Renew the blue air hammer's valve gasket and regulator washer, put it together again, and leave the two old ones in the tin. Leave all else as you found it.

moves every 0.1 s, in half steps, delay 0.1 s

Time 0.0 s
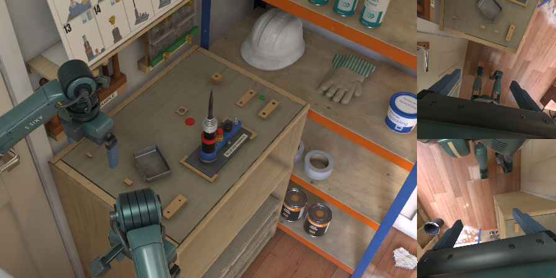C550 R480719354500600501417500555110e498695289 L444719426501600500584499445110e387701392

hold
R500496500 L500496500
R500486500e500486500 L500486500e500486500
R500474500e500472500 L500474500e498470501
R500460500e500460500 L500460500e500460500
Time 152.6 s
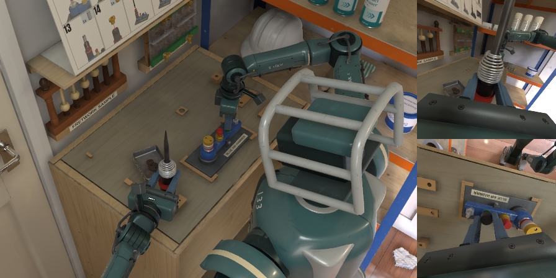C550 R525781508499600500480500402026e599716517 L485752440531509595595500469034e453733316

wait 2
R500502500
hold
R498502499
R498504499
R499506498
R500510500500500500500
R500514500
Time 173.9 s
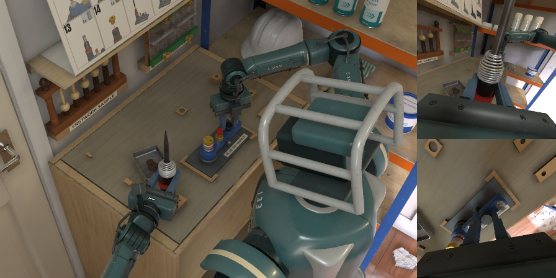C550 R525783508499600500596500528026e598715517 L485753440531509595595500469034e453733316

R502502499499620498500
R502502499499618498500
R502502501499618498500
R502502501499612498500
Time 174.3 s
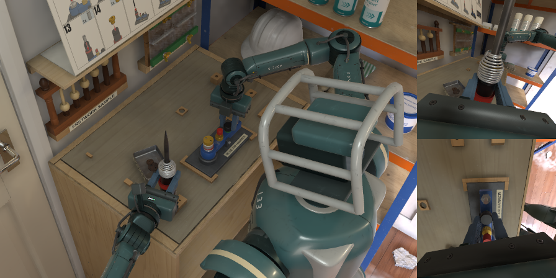C550 R525783508499600500590501456026e598714517 L485753440531509595595500469034e453733316

R502502499499572498500e496494499
R502500499499528498500
hold
hold
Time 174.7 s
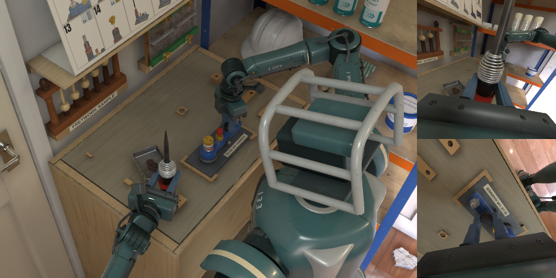C550 R525783508499600500546501411026e598714517 L485753440531509595595500469034e453733316

R502500499499476498510
R502500499499450498507
R502500499498418499500
R500500500498396501500
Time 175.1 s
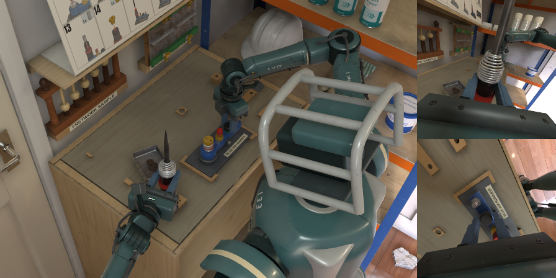C550 R525784508500600500560500420033e598714517 L485753440531509595595500469034e453733316

R500500500499384502500e502498499
R500500500501382502500
R500498500501380502500
R500500500500380500500
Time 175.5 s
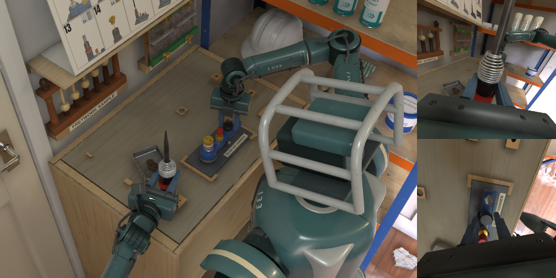C550 R525784508500600500597500475033e598714517 L485752440531509595595500469034e453733316

R500500500498382501500
R500500500498382501500e500500500
R502500499498382501500
R500498500501382502500
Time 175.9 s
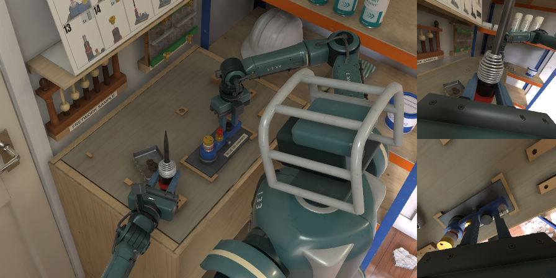C550 R525784508500600500583500556033e598715517 L485753440531509595595500469034e453733316

R500500500501382502500e500500500
R501500498499380502500
R499498498498380501500
R502500499500382500500
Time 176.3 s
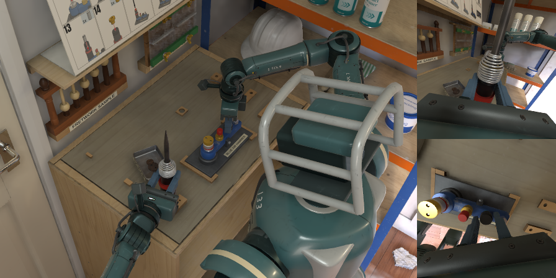C550 R525784508500600500501500600033e598716517 L485752440531509595595500469034e453733316

R500500500501382502500e500500500
R500500500499382502500
R500498500498382501500
R502500499500382500500
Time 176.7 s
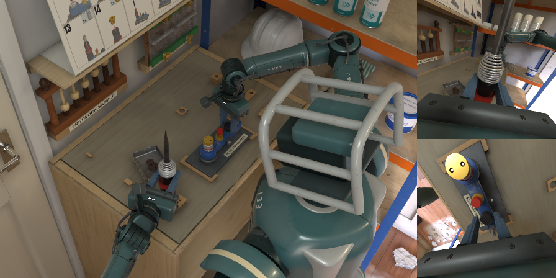C550 R525784508500600500426500567033e598716517 L485752440531509595595500469034e453733316

R500500500501382502500e502496499
R500500500498382501500
R500498500498380501500
R500500500500380500500
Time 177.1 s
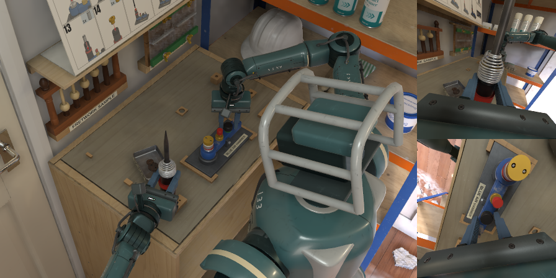C550 R525784508500600500400500500033e598717517 L485753440531509595595500469034e453733316

R502500499501382502500
R502500499501382502500e502498499
R502500499498382501500
R500500500500392500485
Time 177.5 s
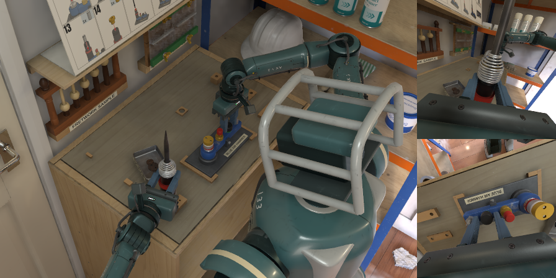C550 R525784508500600500442500418033e599718517 L485753440531509595595500469034e453733316

R500500500500452500500
R500498500500520500500
R500498500500576500500e502492499
R500498500500604500500
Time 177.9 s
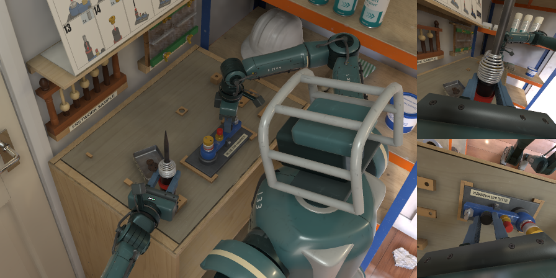C550 R525784508500600500481500402026e598718517 L485753440531509595595500469034e453733316

R500498500502616499491
R500498500501620498500
R502498499501620498500
R502498499501618498500e496492499
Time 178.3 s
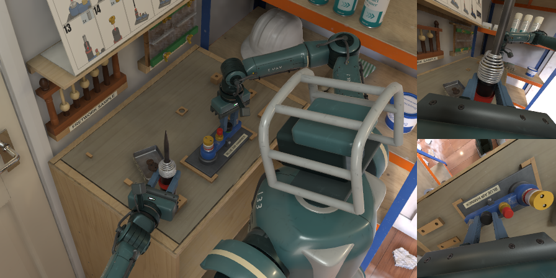C550 R525784508500600500414500449026e598718517 L485752440531509595595500469034e453733316

R502500499501618498500
R502500499501618498500
R502500499501618498500
R502500499499620498500e496494499
